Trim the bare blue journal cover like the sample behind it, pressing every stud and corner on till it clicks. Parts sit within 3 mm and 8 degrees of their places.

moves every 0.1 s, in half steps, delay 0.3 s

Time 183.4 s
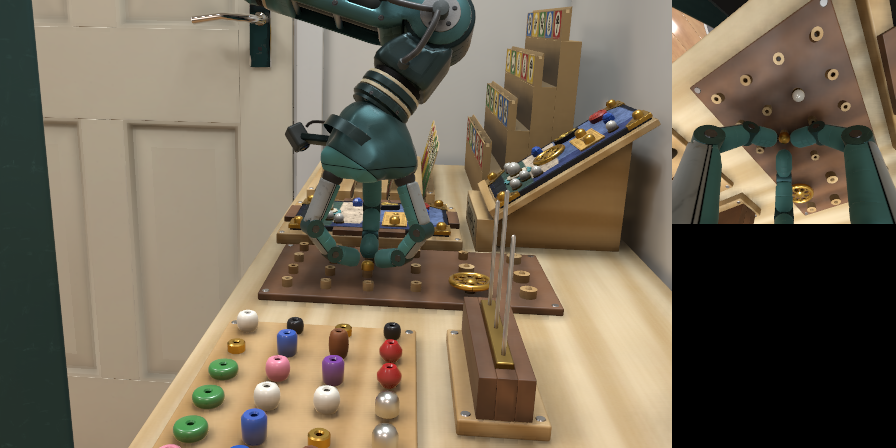C516 R511560425500600500590500543019t500482637i515509636m485509637e468475446

hold
hold
Rt500503500i498499500m503498500
Rt500506500i496498500m505497500
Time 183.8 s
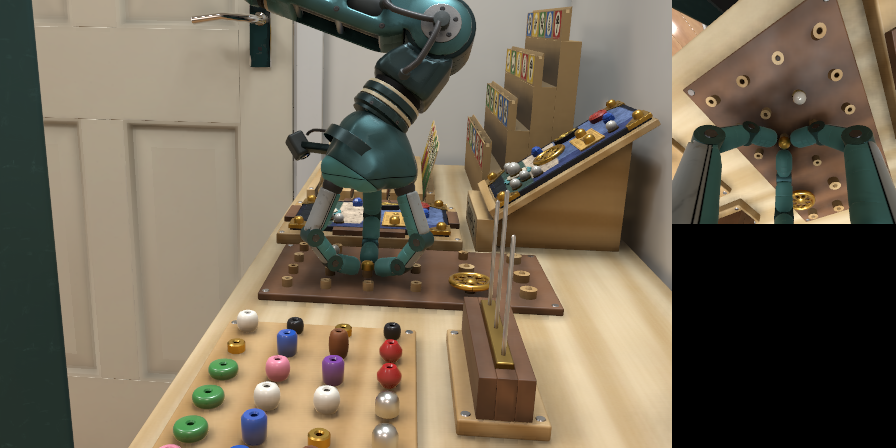C516 R511562425500600500591500542019t500482637i515509636m485509637e469475445

Ri496498500
Rt500505500i496498500m505497500
Rt500500499i499499499m501499499
Rt500501498i497498498m503498497
hold
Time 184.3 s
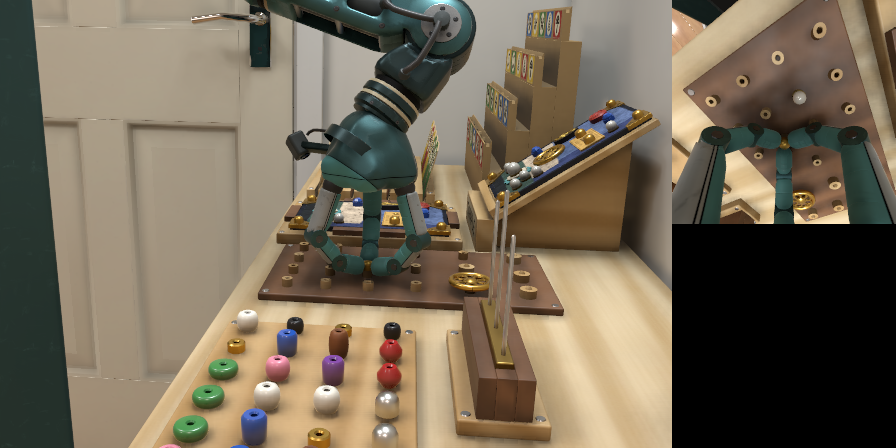C516 R511562425500600500591500542010t500487637i512507637m488507637e469475445

Ri498499498m502499498
hold
hold
R500496500
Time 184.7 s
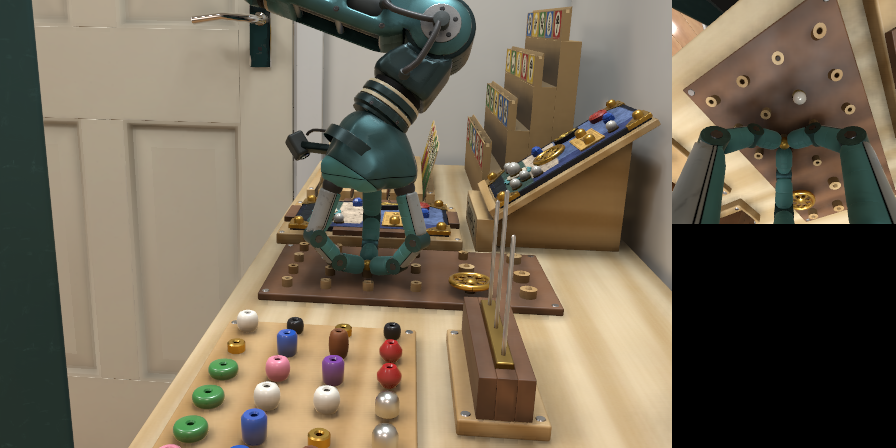C516 R511562425500600500591500542010t500487636i512507637m489506636e469475445

R500490500
R500484500
R500482503500498500500
R500482508500484500500
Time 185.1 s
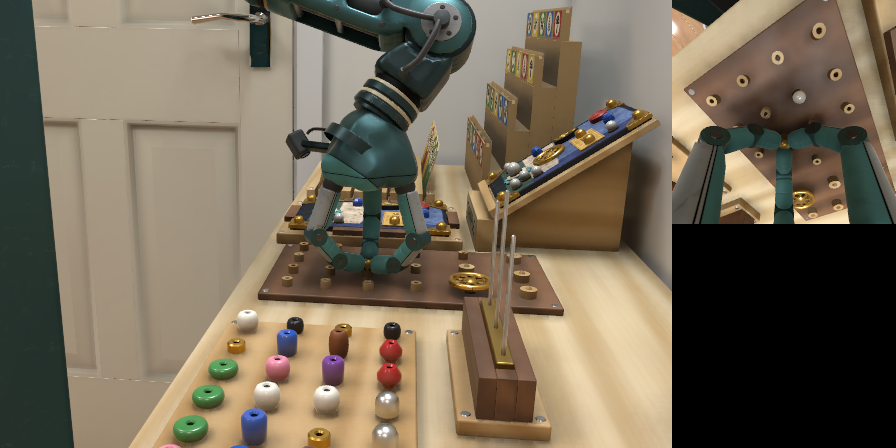C516 R511562425500600500591500542010t500487636i512507636m489506636e469475445

R502482518500468500500
R508484535500450500500
R511486549500438500500
R514486563500432500500
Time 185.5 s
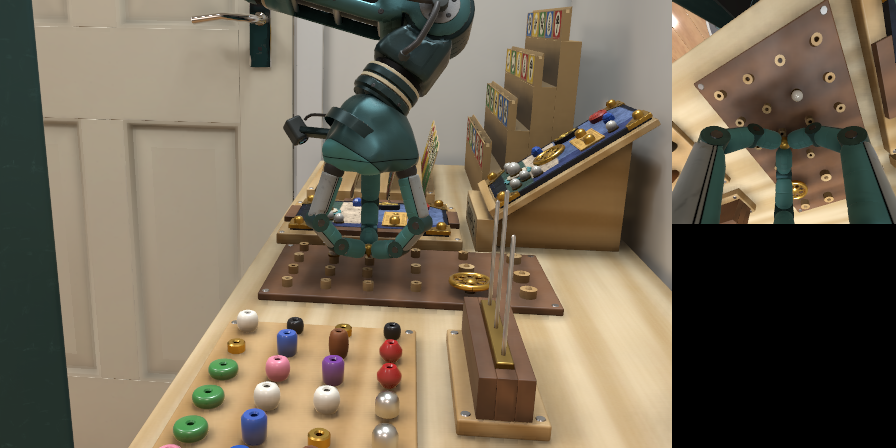C516 R511558426500600500587500549010t500487636i512507636m489506636e467475446

R513490573500432500500
R516494582500432500500
R518496586500432500500
R519498587501430499500
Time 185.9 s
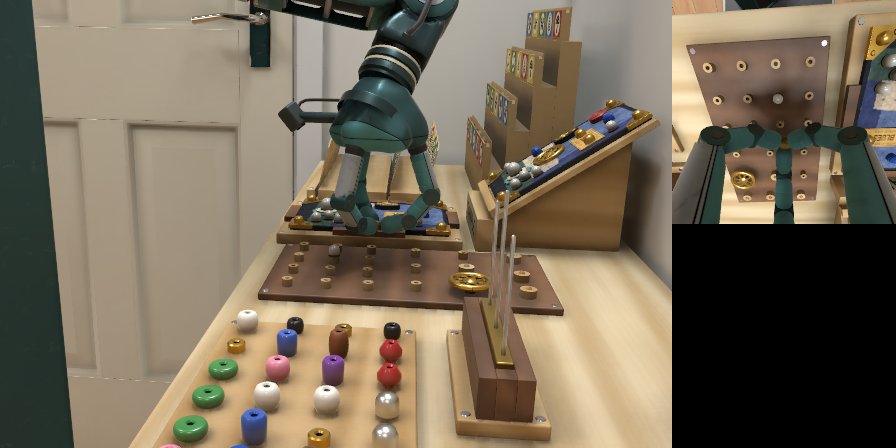C516 R514555437500600500556500583010t500487636i512507636m489506636e462476447

R518502586503430500500
R515504580503432500500
R513506573503434500500
R510506556500442500500
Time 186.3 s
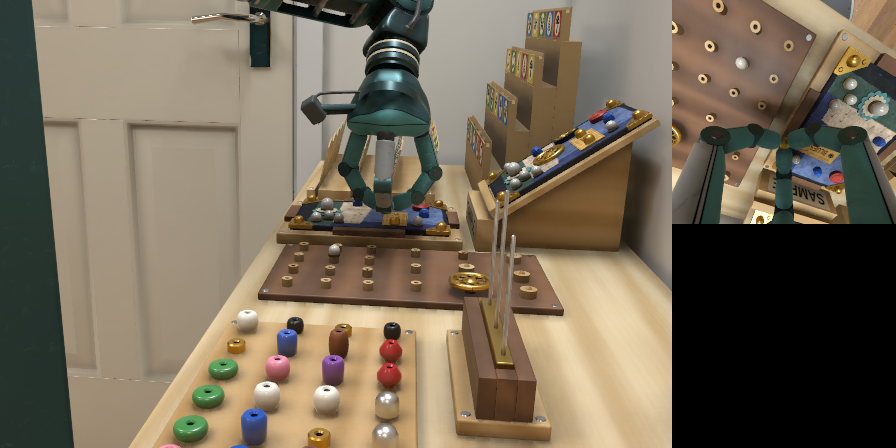C516 R517554456500600499508501600010t500487636i512507636m489506636e461476448

R509508539500454500500
R506508525503466500500
R505506518503478500500
R502506513
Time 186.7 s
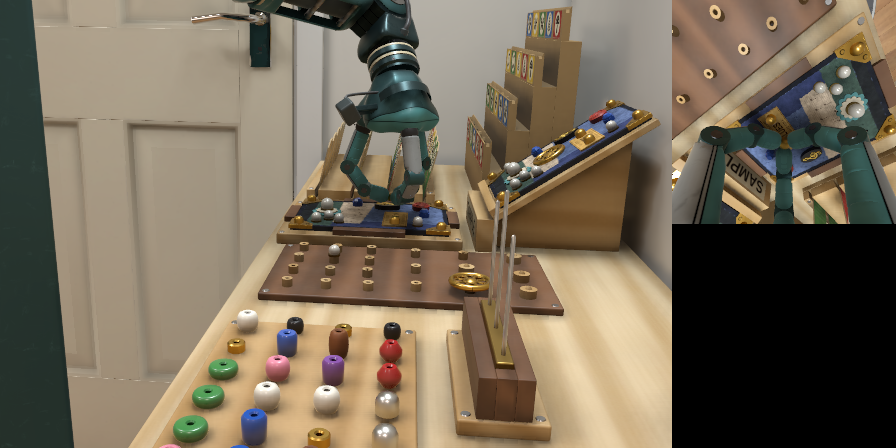C516 R520555470500600499462501593010t500487636i512507636m489506636e463476450

R500506508
hold
R501500501
hold
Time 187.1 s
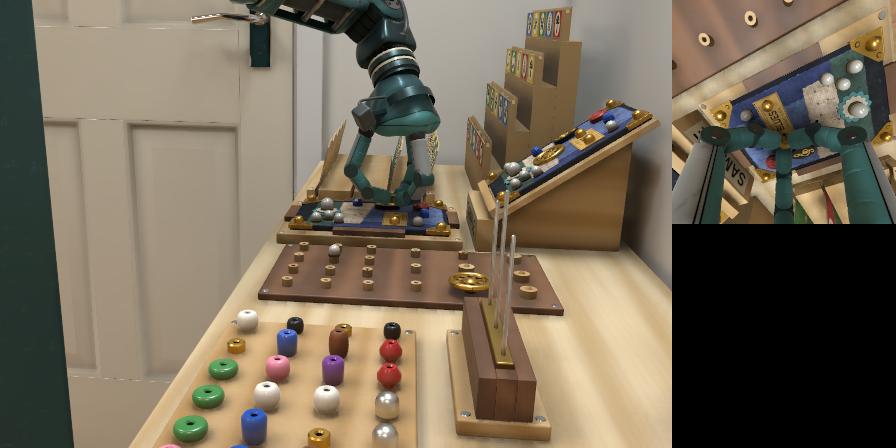C516 R521557474500600500450500587010t500487636i512507636m489506636e463476450

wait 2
R500506500
R501512501
R501512501
R501510499i498498498
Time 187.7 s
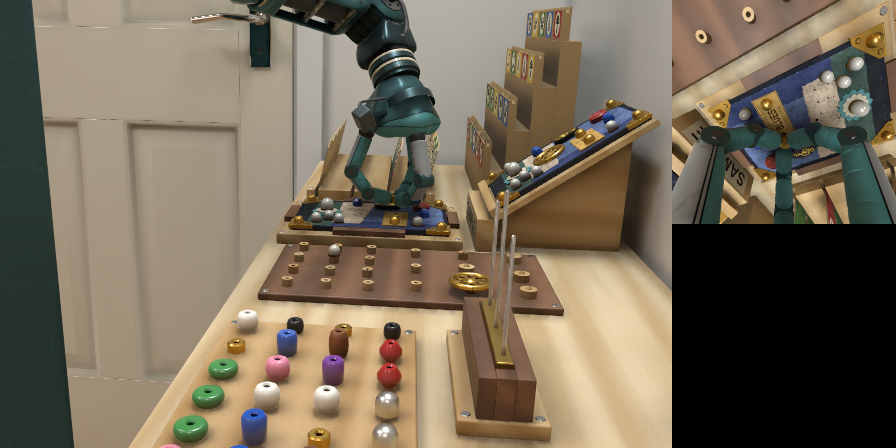C516 R521557474500600500450500587010t500487636i512507636m489506636e464476451

R500508497
R500506500
hold
hold
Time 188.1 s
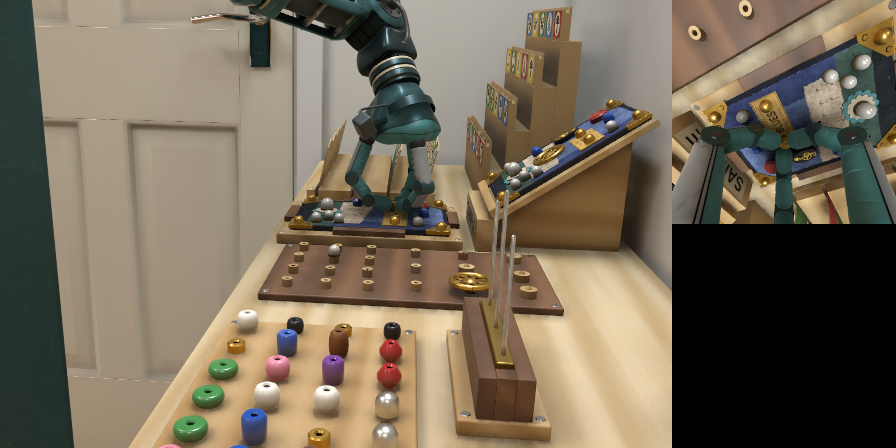C516 R521559474500600500450500587010t500487636i512507636m489506636e465475451

hold
hold
hold
Rt500501500i499499500m501499500
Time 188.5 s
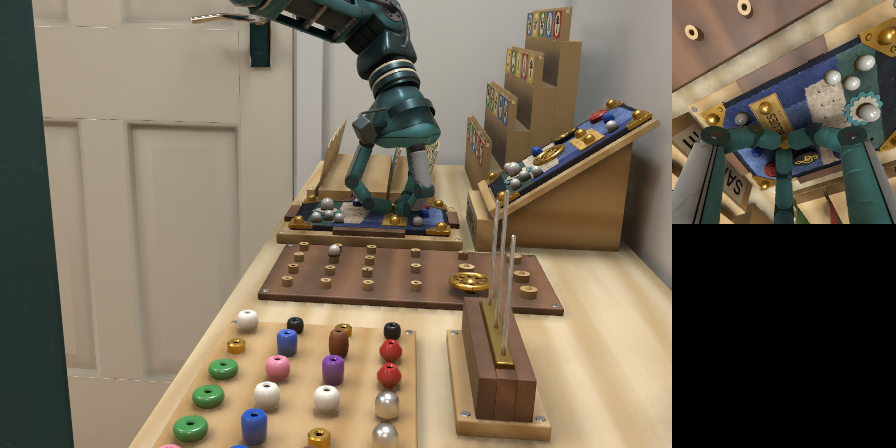C516 R521560474500600500450500587010t500487636i512507636m489506636e465475452

Rt500499500i499500500m501500500
Ri501500500m499500500
Rt500498500i502501500m498501500
hold
Rt500498500m498501500
R500498500
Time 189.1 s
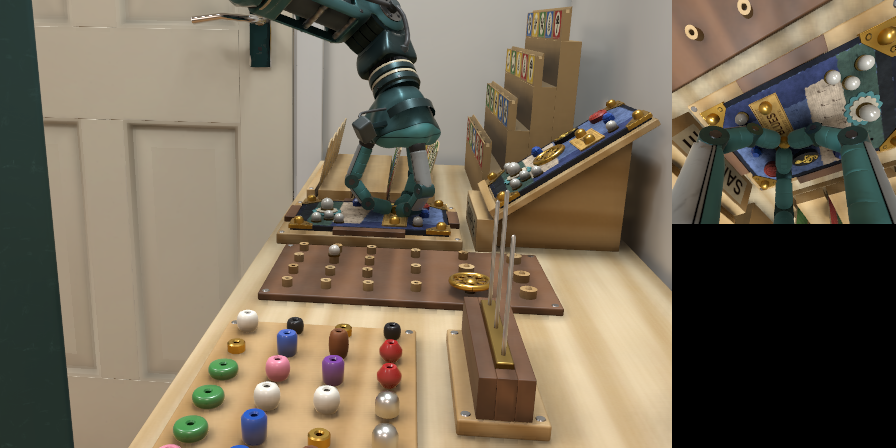C516 R521560474500600500450500587012t500486636i512507636m488507637e465475452

R500492500
R499488499
R499488499
R499490499
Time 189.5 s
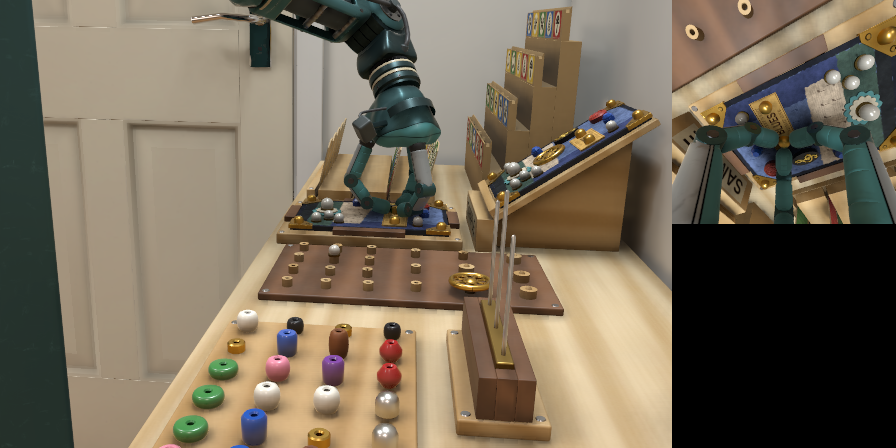C516 R521560474500600500450500587015t500484636i514508636m486508637e465475452

hold
hold
Rt500503500i498499500m503498500
Rt500505500i496498500m505497500
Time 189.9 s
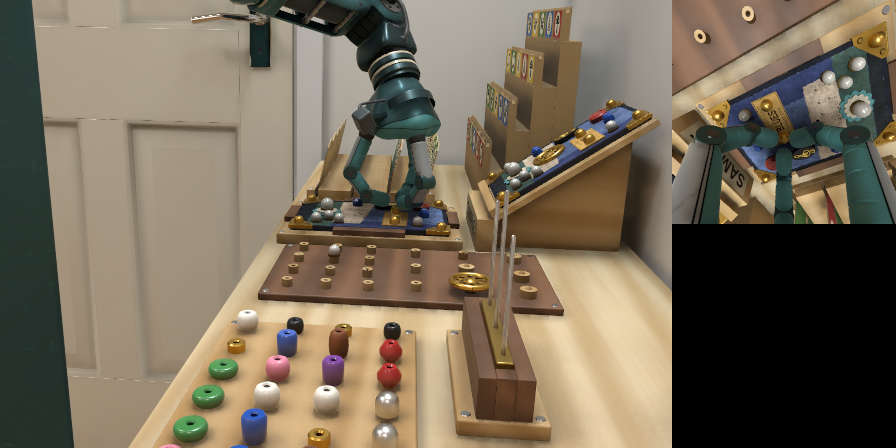C516 R521557474500600500450500587016t500484636i514508636m486508637e464476451

Rt500505500i496498500
Rt500505500i496498500m505497500
Rt500504500i496497500m505497500
Rt500504500i496497500m505497500
Rt500505500i496497500
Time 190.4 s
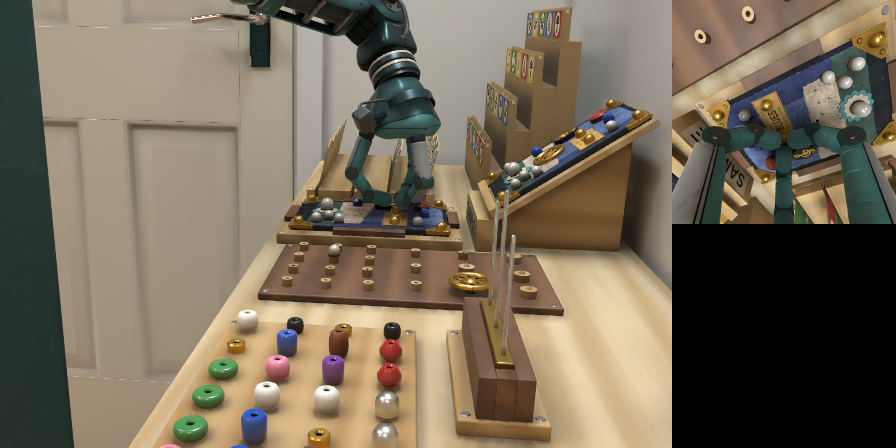C516 R521557474500600500450500587008t500488636i511506636m490506637e464476451

R500504500t500502499i498499499m503498498
R500508500t500503498i496498497m505497496
R497514500
R496520499m505497497
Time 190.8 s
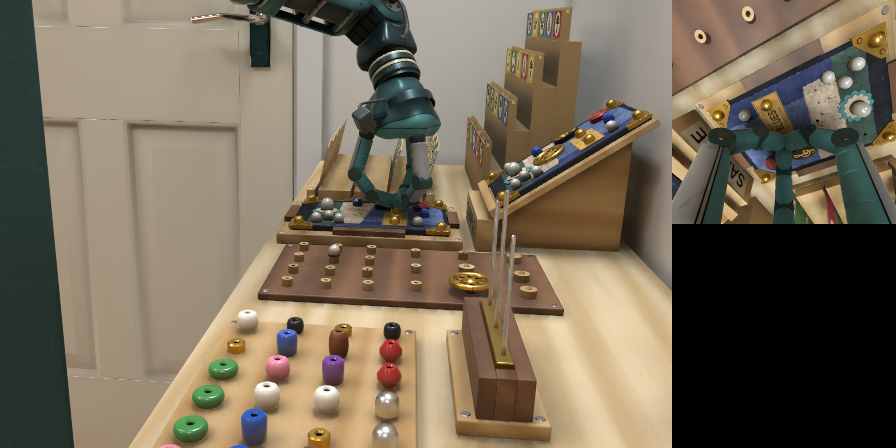C516 R521557474500600500450500587000t500492637i508504638m493504638e464476451

R496526499t500513491i483490486m517490485
R494530497t500521482i473485471m527484470
R494528497t500525476i470482461m531482459
Ri470483463m531482461
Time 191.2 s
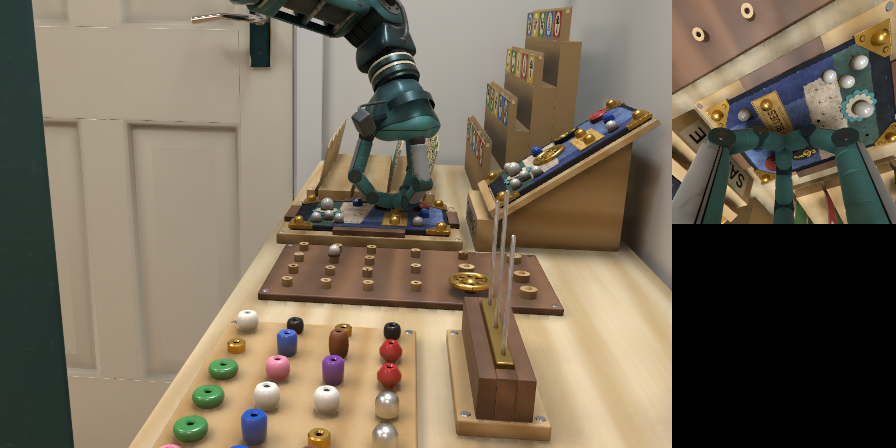C516 R521558474501600501450500587000t500492636i508504636m494504636e464475451

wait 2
R497506497
R498488493t500524478i471483464m531482462
R505478472499512501500t500514487i480488477m521488476
R513472446500524500500t500493497i502501494m498501494
